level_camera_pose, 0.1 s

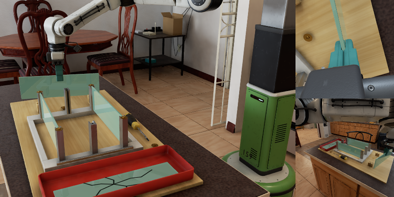R -382 429 1398, 0 100 0, -21 0 98, 5. Base. Camera 551, 0 35 94, 100 -1 0
R404607599500600500479500598005 B500500500

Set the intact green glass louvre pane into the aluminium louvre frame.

R404594599500600500479500598000
